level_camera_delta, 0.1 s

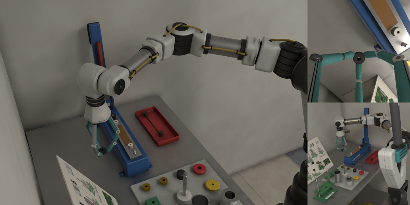R -188 816 887, 0 100 -1, 74 0 -67, 21, tips 0 -17 199, 15 9 199, -14 8 199. Base. Camera 918, -1 57 82, 100 1 0

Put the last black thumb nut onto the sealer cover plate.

R526467502500437500485t500515495i482488493m518489493 B500500500
